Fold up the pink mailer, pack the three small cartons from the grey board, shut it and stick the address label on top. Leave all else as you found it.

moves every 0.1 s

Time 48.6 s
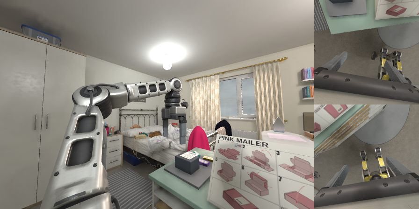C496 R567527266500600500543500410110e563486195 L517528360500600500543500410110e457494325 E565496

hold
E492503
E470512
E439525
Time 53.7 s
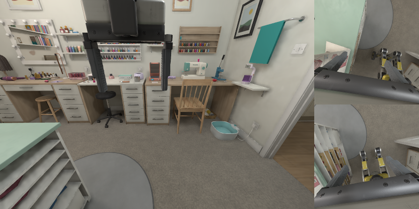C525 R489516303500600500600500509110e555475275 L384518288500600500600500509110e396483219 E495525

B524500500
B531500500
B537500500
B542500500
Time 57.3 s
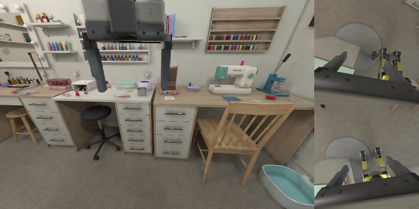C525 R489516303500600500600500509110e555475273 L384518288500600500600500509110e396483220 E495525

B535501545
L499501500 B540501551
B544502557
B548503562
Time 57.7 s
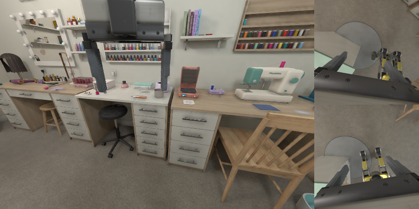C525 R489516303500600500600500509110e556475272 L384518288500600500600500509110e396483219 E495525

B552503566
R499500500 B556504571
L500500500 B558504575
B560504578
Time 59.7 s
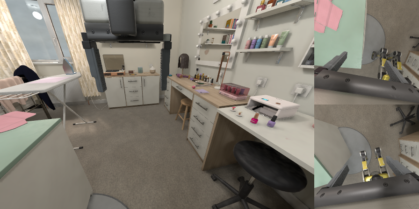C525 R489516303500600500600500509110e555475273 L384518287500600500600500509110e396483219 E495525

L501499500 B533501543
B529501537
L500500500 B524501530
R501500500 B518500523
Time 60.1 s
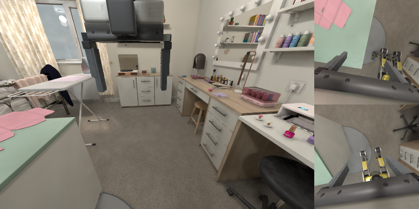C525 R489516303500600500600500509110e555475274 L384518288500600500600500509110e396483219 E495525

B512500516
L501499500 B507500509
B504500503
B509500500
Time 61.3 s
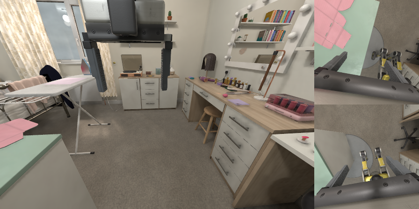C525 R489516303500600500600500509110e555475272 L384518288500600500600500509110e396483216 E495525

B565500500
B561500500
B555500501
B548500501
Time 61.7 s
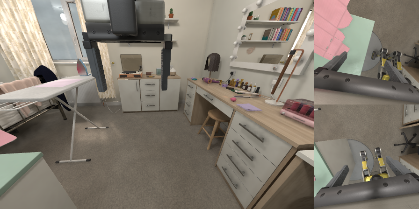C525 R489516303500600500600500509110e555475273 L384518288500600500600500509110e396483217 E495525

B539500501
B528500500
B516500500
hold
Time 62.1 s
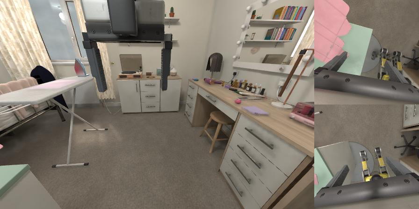C525 R489516303500600500600500509110e555475275 L384518288500600500600500509110e396483219 E495525

hold
B500500500
B507500500
B519500500
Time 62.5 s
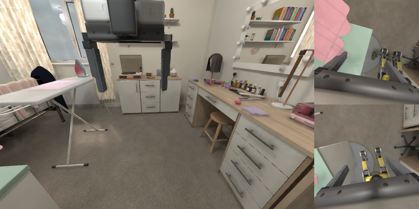C525 R489516303500600500600500509110e554475275 L384518288500600500600500509110e396483219 E495525

B530500500
B530500500
B519500500
B506500502
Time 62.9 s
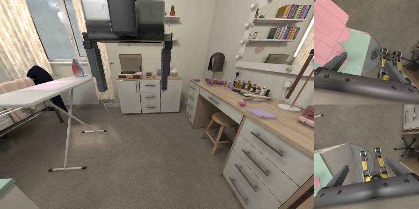C525 R489516303500600500600500509110e555475275 L384518288500600500600500509110e396483219 E495525

B500500508
B500500515
B503500522
B505500528
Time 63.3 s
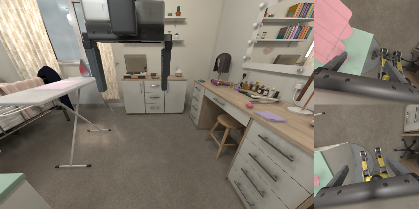C525 R489516303500600500600500509110e555475275 L384518288500600500600500509110e396483220 E495525

B506500535
R499500500 L499500499 B507500541
B508501547
B509501553
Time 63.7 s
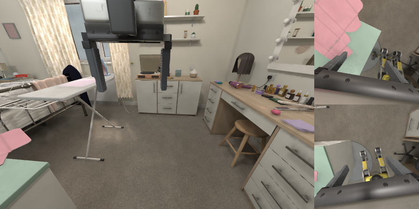C525 R489516303500600500600500509110e555475274 L384518288500600500600500509110e396483221 E495525

B510500558
B511500563
B512501568
B512501572
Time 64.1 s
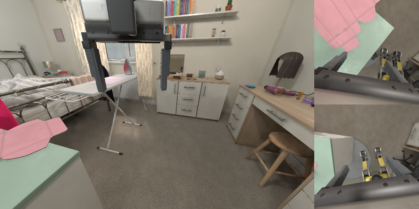C525 R489516303500600500600500509110e556475274 L384518288500600500600500509110e396483221 E495525

B513501575
L500500499 B513501578
B514501581
R499500500 B514501583
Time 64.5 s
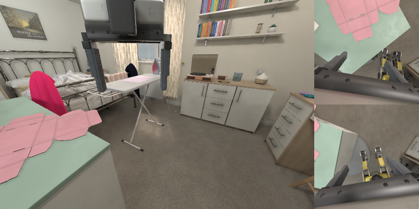C525 R489516303500600500600500509110e556475273 L384518287500600500600500509110e396483222 E495525

B514501585
B514501586
B515501586
B515501585
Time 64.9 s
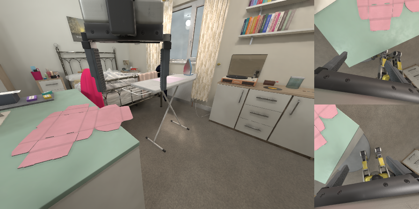C525 R489516303500600500600500509110e556475273 L384518287500600500600500509110e396483222 E495525

B514501584
B514501582
B513501580
B513501578
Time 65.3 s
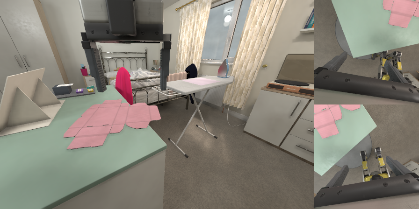C525 R489516303500600500600500509110e556475273 L384518287500600500600500509110e396483221 E495525

B513501575
B512501571
B511501567
B511501563
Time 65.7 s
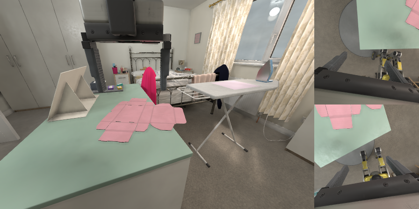C525 R489516303500600500600500509110e555475274 L384518287500600500600500509110e396483221 E495525

B510500558
B509500552
L501499500 B508500546
R501500500 B507501540
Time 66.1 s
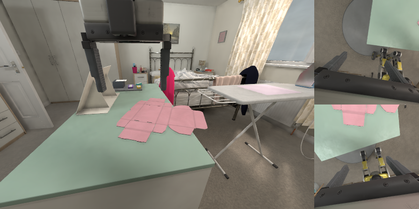C525 R489516303500600500600500509110e555475275 L384518287500600500600500509110e396483220 E495525

B505500534
L500500500 B504500527
B503500520
L500500501 B503500513
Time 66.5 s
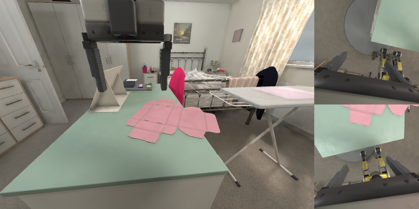C525 R489516303500600500600500509110e555475275 L384518288500600500600500509110e396483220 E495525

R500500500 L501501501 B501500507
L501500501
hold
hold
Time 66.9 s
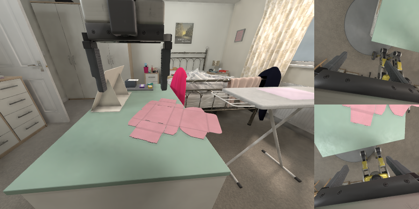C525 R489516303500600500600500509110e554475276 L384518288500600500600500509110e396483220 E495525

hold
hold
R500499500 L500499500
R500495500e500495500 L500495500e500495500
R500489500e500488500 L500488500e500488500
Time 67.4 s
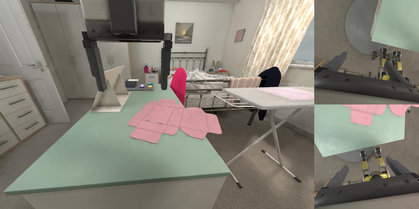C525 R489516303500600500600500509110e554476276 L384517288500600500600500509110e396484220 E495525

R500482500e500482500 L500482500e500482500
R500476500e499479500 L500476500e501479501
R500474500e499478500 L500474500e501478501
R500476500e499478500 L500476500e501478501
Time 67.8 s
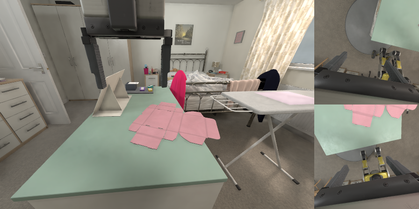C525 R489514303500600500600500509110e554476276 L384516288500600500600500509110e396484220 E495525

R500479500e500479500 L500479500e500479500
R500480500e500479500 L500480500e500479500
R500479500e500479500 L500479500e500479500
R500479500e500479500 L500480500e500479500
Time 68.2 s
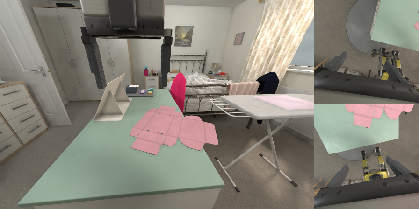C525 R489514303500600500600500509110e554476276 L384516288500600500600500509110e396484220 E495525

R500479500e500479500 L500479500e500479500
R500480500e500479500 L500479500e500479500
R500480500e500479500 L500480500e500479500
R500483500e501480501 L500484500e499480499
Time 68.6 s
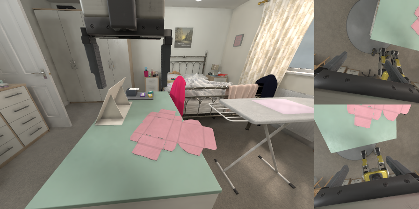C525 R489515303500600500600500509110e554476275 L384516288500600500600500509110e396484220 E495525

R500489500e502484501 L500490500e498485498
L500496500
R500500500
hold
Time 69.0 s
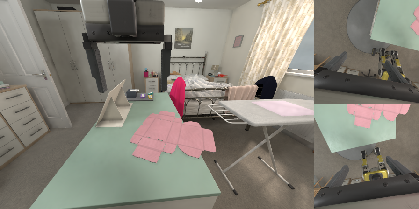C525 R489516303500600500600500509110e554475276 L384518288500600500600500509110e396483220 E495525

hold
hold
E499504
E493516
E488528
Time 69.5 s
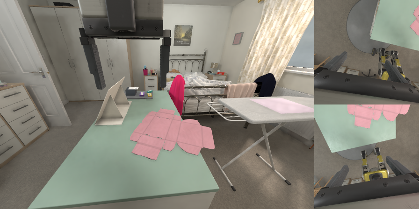C527 R488515303500600500599500511110e554474277 L383517286500600500599500511110e396482218 E494527

E487530
hold
hold
hold
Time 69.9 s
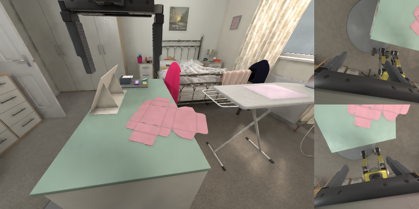C532 R485513303500600500599500514110e552473279 L381515282500600500599500514110e397480215 E492532

hold
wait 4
R498501500499501501500
R494503500498502503500
R490505500497503506500
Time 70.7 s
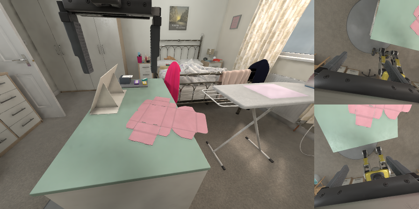C532 R483514303497600498599503512110e552473280 L381515282500600500599500514110e397480215 E492532

R486506499496505508500
R481507498495507510500
R477507498493509512500
R474507497491511514500
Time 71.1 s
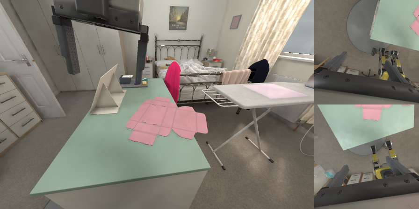C532 R475517302481598490598519500110e553475283 L381515282500600500599500514110e397480215 E492532

R471506497488513516500
R468503497486515518500
R466501498483518518500e507516519
R465498498480520519500
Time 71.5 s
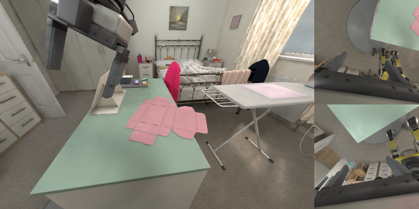C532 R461519301453585478587540470110e554481290 L381515282500600500599500514110e397480215 E492532

R465493501476522520500
R466489503473523520500
R467485508469525519500e508524520
R470483515466527519500e508527521
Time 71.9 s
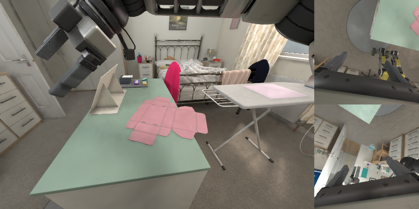C532 R446514303423556470556538426110e557489298 L381515282500600500599500514110e397480215 E492532

R475481522462527519500
R480480529459528519500
R486482537456528518500
R493486544454528517500e510532516
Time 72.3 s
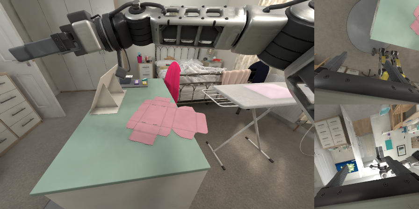C532 R439506316403517484514490401110e561500305 L381515282500600500599500514110e397480215 E492532

R500493552452528517500
R508501557451528518500
R515510561451528518500
R522520562451527518500
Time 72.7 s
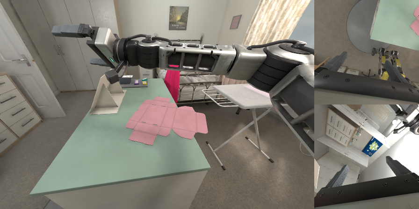C532 R443508341403494523489426434110e565514310 L381515282500600500599500514110e397480215 E492532

R529529562450528519500e510535507
R535538561449529520500e510531504
R541546559449530521500
R546556554448531522500
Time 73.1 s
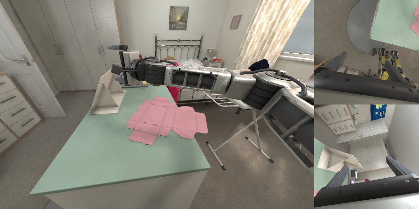C532 R459525367424502565504400508110e569529313 L381515282500600500599500514110e397480215 E492532

R550563546449532521500e507531500
R552563538452533521500
R554559532455534521500
R555557524456535520500e500526498
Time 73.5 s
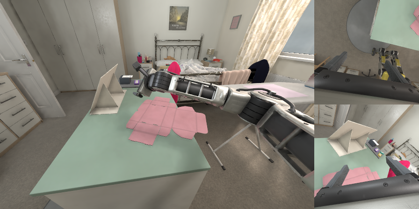C532 R481552383455537581550435557110e572542312 L381515282500600500599500514110e397480215 E492532

R552554514457533518500e500524497
R546553502459530516500e500520497
R540549493462528514500e500520496
R534545485465525511500e500518496
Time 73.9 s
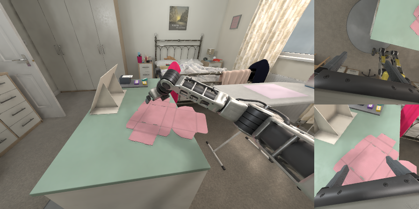C532 R500574382475574562585485551110e573551311 L381515282500600500599500514110e397480215 E492532

R528540480469522509500e500516496
R524534479472519508500e501514496
R519528479475516506500e500513496
R515521480479513505500
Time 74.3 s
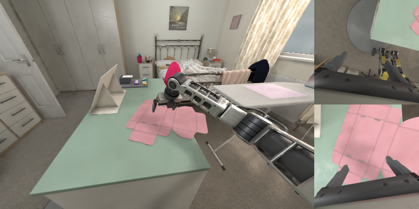C532 R510588373479591535596512527110e573558309 L381515282500600500599500514110e397480215 E492532

R510516482483510504500
R508512486486507502500
R505507490491504501500
R503504495495502501500
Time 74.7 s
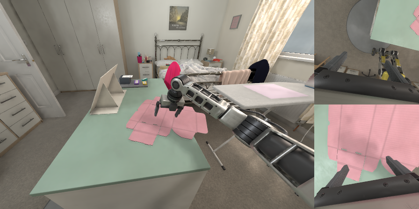C532 R513592368478596520597519515110e573560308 L381515282500600500599500514110e397480215 E492532

hold
hold
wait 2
L499501500
L496502500501499499500
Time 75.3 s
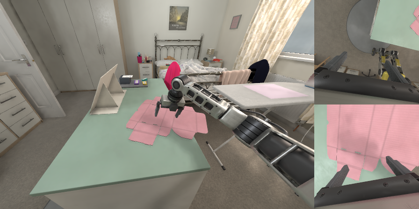C532 R513592368478596519597519515110e574560308 L381515282500600500599500514110e397480215 E492532

L493503500503498499500
L490504500505496498500
L487506501506495497500e488513493
L484508501507495496500e485517492
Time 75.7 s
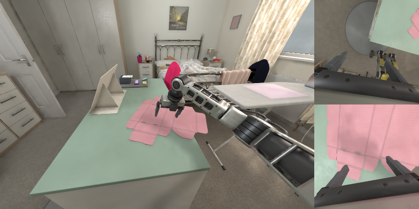C532 R513592368478596519597519515110e573560308 L377517282503600507598496519110e393484213 E492532

L482511502508494496500e484520492
L480513503509493495500e483522491
L479516505509492494500e482526492
L478520508510492494500e481530494
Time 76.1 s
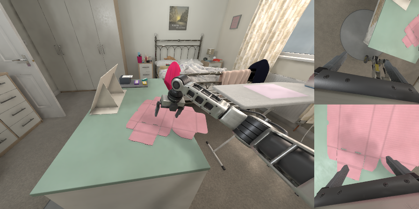C532 R513592368478596519597519515110e574560308 L369523284509598520595485528110e386494209 E492532

L478523511511491493500e481534495
L480524514511491492500e481537498
L483527518511492491500e481540502
L486529523511492490500e483542505
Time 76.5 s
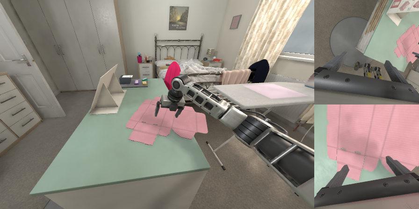C532 R513592368478596519597519515110e574560308 L360533290517591537588469536110e378509208 E492532

L489530529511492490500e485543510
L494531535511493489500e487546515
L501530541511494489500e489546521
L508528546510495489500e493545525
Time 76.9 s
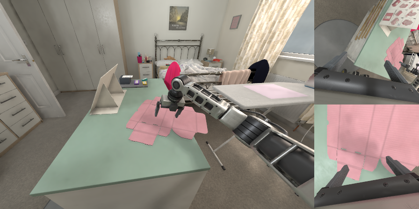C532 R513592368478596519597519515110e574560308 L357546304527580553577449538110e372529215 E492532

L515525551510496489500e496542531
L522524555508497490500e501539536
L528532556504498492500e505536540
L534545553498500494500e509532544
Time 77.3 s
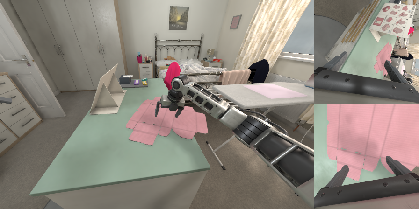C532 R513592368478596519597519515110e574560308 L366558327535570563567435535110e372546230 E492532

L540554550493502497500e513527546
L547554548491503500500
L554549546492503503500
L559542543493504505500
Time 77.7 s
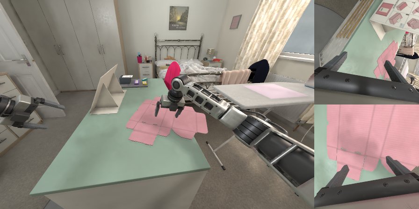C532 R513592368478596519597519515110e574560308 L386580348539575553568438539110e380557251 E492532

L562536539494506506500e527511544
L563529536495507508500e529505542
L562521533497507510500e530501539
L561515529498506511500e532500536
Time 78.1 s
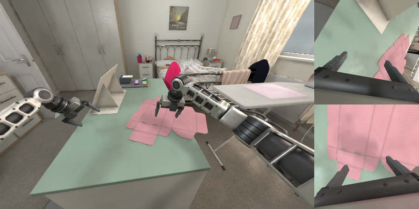C532 R513592368478596519597519515110e574560308 L413593365534583544578449536110e392560270 E492532

R500500499 L558510525500506512500e532498533
L555505522502507512500e531495529
L551501520503507511500e530493526
L547499517503506511500e529492522
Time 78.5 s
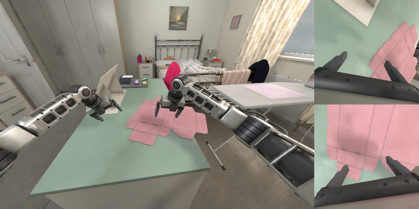C532 R513592368478596519597519515110e574560308 L437595375524588542589463528110e406558283 E492532

L542497514504505510500e527492520
L537495512504505509500e524492515
L531495510504504508500
L526494508504504507500
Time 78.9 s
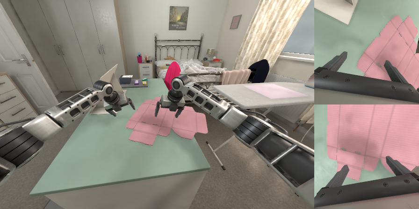C532 R513592368478596519597519515110e574560308 L453593380514588545595475519110e417554290 E492532

L521495506504503506500
L516496504503502504500
L511498502501502503500
hold
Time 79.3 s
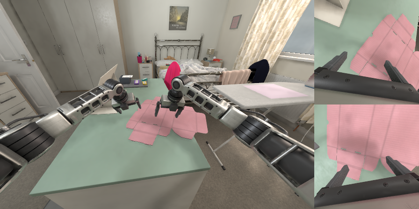C532 R513592368478596519597519515110e574560308 L461592382510587548597481515110e422553292 E492532

L501499500501500500500
hold
L500500500
hold
hold
